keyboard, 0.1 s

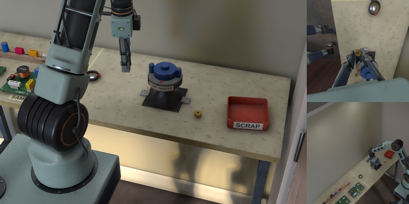R -105 790 1130, 0 100 0, 7 0 100, 23. Base. Camera 944, -2 64 76, 100 2 0

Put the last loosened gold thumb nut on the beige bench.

> a3 f12 s1 e10 x8
